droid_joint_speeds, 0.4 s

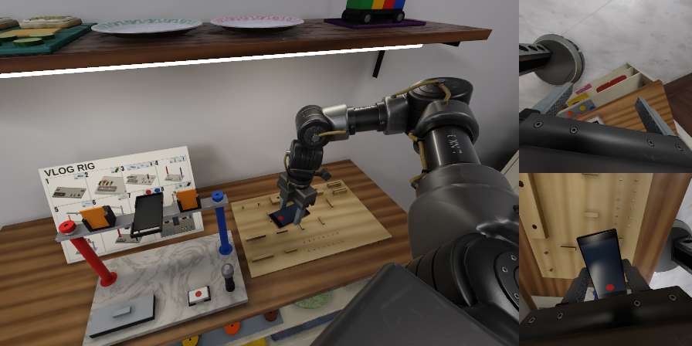R joints 106 66 -118 116 -69 1 54, 436 -423 147, 5 9 -99, -99 9 -4, 57. L joints 144 64 -130 136 -82 22 92, 355 411 296, 0 0 -100, 89 46 0, 110. Torso joints 731. Base. Head -38 38. Camera 118 -54 679, 61 -49 -62, -62 -78 0

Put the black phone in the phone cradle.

[0.47, -0.36, 0.00, 0.35, -0.10, 0.31, 0.19, 0.53, 0.00, 0.00, 0.00, 0.01, 0.00, -0.01, 0.01, 0.00, 0.002, 0.000, 0.000, 0.000, 0.00, 0.00]
